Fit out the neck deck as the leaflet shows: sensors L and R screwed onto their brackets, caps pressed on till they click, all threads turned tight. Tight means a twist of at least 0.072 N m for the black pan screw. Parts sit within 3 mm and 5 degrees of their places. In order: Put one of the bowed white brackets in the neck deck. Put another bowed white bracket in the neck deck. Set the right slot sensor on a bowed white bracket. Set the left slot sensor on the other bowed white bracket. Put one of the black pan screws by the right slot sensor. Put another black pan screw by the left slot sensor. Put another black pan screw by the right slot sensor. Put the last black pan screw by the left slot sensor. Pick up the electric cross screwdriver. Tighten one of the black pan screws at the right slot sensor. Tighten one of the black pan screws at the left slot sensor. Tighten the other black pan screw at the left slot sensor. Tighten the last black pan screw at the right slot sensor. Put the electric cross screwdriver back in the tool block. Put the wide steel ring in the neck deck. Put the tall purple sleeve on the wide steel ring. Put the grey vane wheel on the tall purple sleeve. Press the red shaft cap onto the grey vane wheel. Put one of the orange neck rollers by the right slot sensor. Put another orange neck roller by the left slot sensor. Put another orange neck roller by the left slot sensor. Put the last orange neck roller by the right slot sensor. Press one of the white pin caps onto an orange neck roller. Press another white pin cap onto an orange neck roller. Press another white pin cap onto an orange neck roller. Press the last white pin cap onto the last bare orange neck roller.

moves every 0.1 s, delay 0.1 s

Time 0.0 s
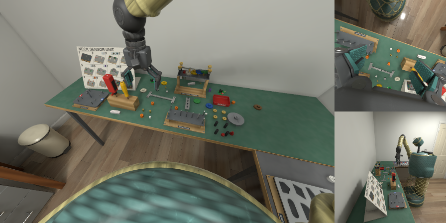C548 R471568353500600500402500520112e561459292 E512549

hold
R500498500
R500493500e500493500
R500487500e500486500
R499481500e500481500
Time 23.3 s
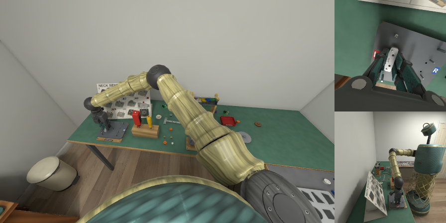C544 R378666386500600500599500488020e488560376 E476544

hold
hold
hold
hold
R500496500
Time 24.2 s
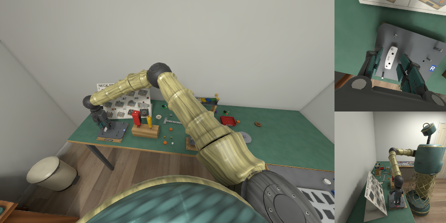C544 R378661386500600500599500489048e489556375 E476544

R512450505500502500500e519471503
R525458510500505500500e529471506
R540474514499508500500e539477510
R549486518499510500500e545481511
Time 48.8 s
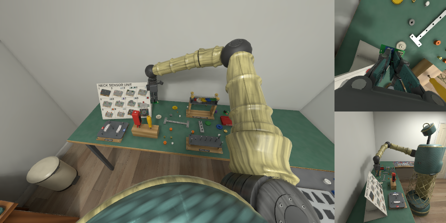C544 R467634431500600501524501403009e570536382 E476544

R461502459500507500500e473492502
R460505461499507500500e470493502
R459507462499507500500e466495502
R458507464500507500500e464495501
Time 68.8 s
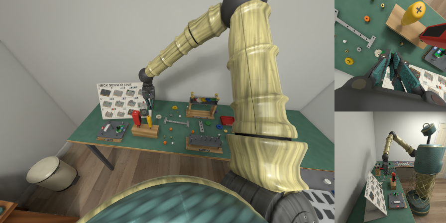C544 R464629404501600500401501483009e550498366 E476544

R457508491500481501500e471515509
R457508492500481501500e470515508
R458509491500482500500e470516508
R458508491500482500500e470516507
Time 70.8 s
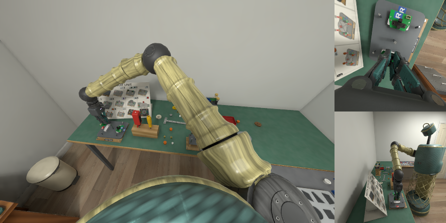C544 R380650386500600500486500401009e486539370 E476544

R499516500
R500508500
R500504500
R500503500
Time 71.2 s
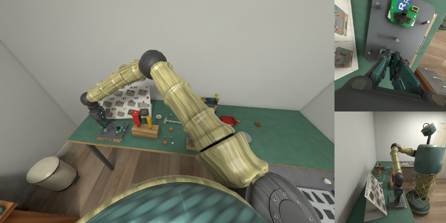C544 R378657386500600500488500401009e483543370 E476544

hold
hold
hold
hold
hold
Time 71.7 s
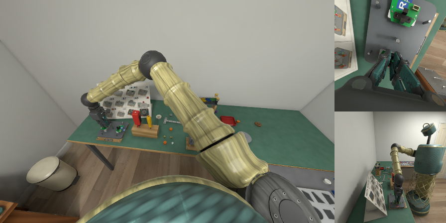C544 R378658386500600500488500401009e483544370 E476544

hold
R500500499
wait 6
R500500500500499500500
R501502501e504504503
R501503501500499501500
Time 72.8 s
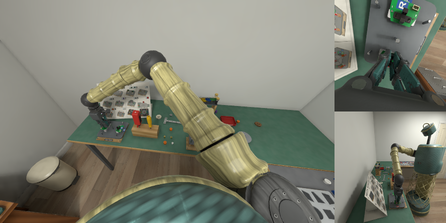C544 R378658386500600500489500401009e483544370 E476544

R501504500500499501500
R500504499
R500504499
R500503500
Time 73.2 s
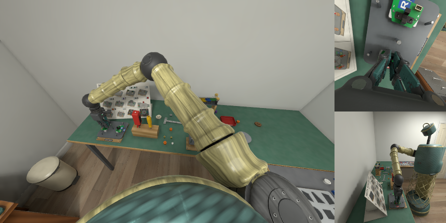C544 R379660386499600500490500401009e483545371 E476544

R500504500
hold
hold
R500501500500500500510
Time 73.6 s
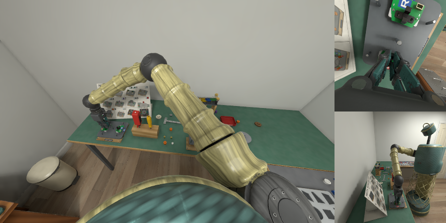C544 R379661386500600500490500401009e483546371 E476544

hold
hold
hold
R500498499
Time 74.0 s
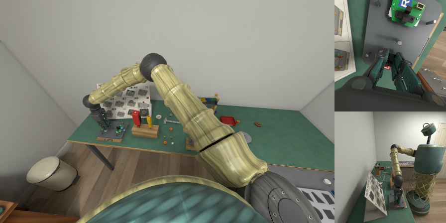C544 R379662386500600500490500401019e483546371 E476544

R500492500
R501483501
R507471503500499500500
R516465505500497500500e521476504
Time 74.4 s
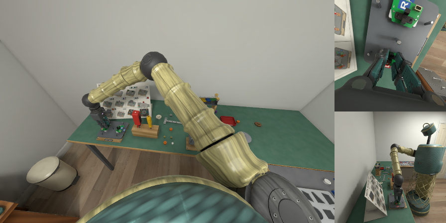C544 R379658386500600500490500401019e484544370 E476544

R531473511500495500500e533479510
R544487516500492500500e543486515
R552497518499491499500e546491516
R553501516499491499500e546492514
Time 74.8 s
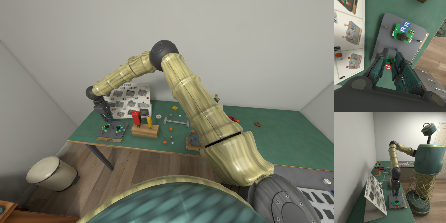C544 R391648391499600501497501400019e497535374 E476544

R552502514500492500500e546492512
R553501513500492500500e547492510
R554501512499491499500e547494508
R554501511499491499500e548495507
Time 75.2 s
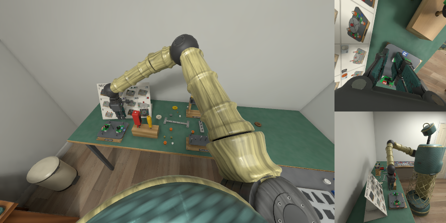C544 R414648397499600501510501400019e517531380 E476544

R553501509500491499500e548495505
R554501508500491500500e548495503
R554502505500491500500e549497501
R554501504500492499500e549497499
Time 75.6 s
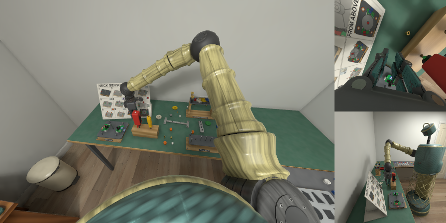C544 R437649402499600500523501403019e538529382 E476544

R555501503500492499500e549498497
R554501502499491499500e550499496
R554501500499491499500e550500494
R554501499500491500500e551500491
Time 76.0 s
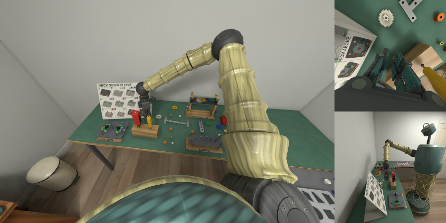C544 R460649403500600500536501407019e560528381 E476544

R554501497500492500500e550502489
R554500495500492499500e551503487
R554501494499491499500
R554501493499491500500
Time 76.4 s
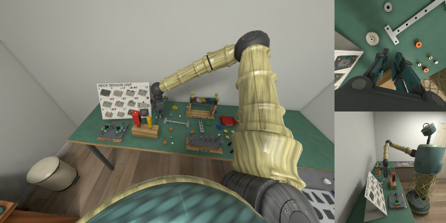C544 R483650402499600501547501412019e583529376 E476544

R554501490500491500500
R553501489500491499500e552509477
R552501488500492499500e554513474
R552501487500492499500e553514471
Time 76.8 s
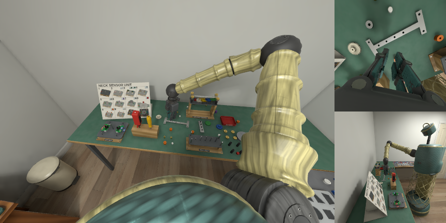C544 R507650399499600500559501419019e606532367 E476544

R553501485500491499500e553516467
R552500484499491499500e554521464
R551500483499492499500e554527460
R549501482500492499500e552533457
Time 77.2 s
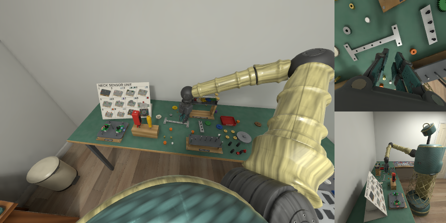C544 R529651393499600500569501428019e630540353 E476544

R543502483500493499500e546539458
R537500484500493499500
R532502486499494499500
R529506487499495499500
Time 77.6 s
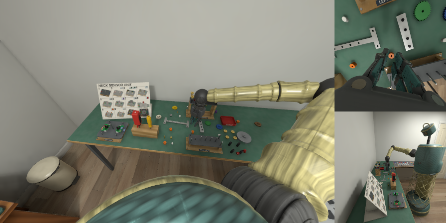C544 R548651386499600501577501436019e651557334 E476544

R525513489500496499500
R518521491500497499500
R511523494500498499500
R506519497
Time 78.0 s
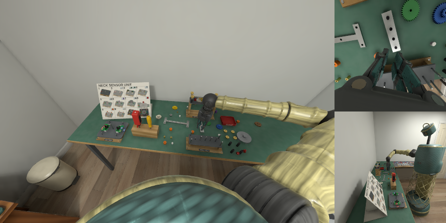C544 R559657381499600500581501441019e661579320 E476544

R502512499
R499506499
R499502500
hold
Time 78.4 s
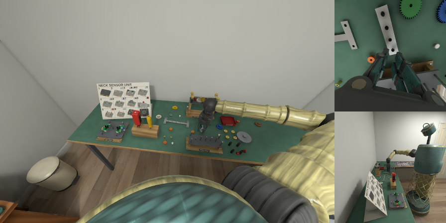C544 R561663381499600500581501442019e661580319 E476544

hold
hold
hold
hold
R501504500
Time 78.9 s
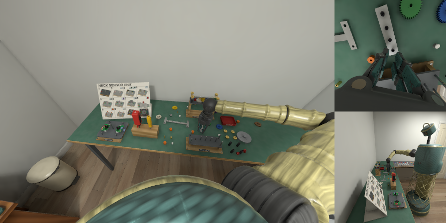C544 R561663381500600500581501441019e661580319 E476544

R501508500
R501509500
R500506500
R500503500
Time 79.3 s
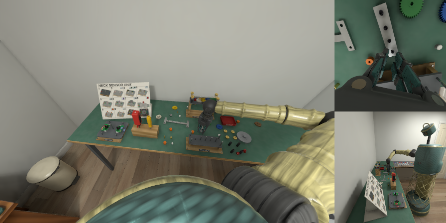C544 R561666381500600500581500441019e661579320 E476544

hold
hold
hold
R499500500500500500481
hold
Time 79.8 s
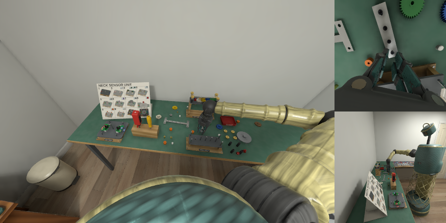C544 R561667381500600500581500441019e661579320 E476544

hold
R500499499
hold
hold
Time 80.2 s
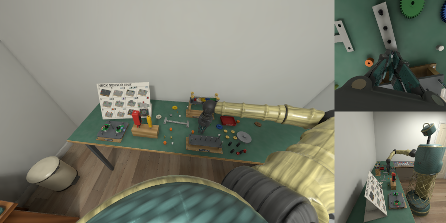C544 R561667381500600500581500441008e661578320 E476544

hold
R499491500
R499481500
R498467499
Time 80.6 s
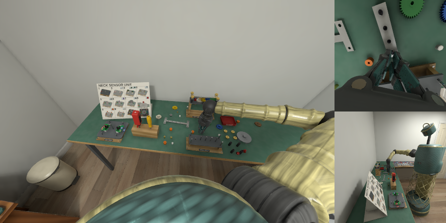C544 R561666381499600500581501441008e661580319 E476544

R494458497500499499500
R481458490499498499500
R467466484499497499500
R459478481500496499500
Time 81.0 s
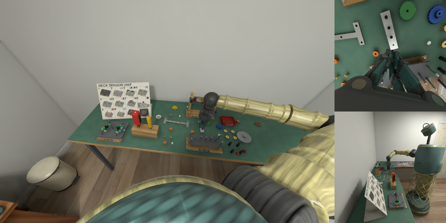C544 R558650379500600500582500442008e661580319 E476544

R456488480500496500500
R455494481500496501500
R454496482499496501500
R453498483499495501500e452452542
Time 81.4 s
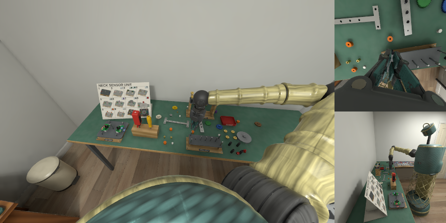C544 R540644371501600501585500447008e650552336 E476544

R449499483500495501500e445460543
R446500483500495501500e441463542
R443499484499495501500e436468541
R443499487499495501500e435475537
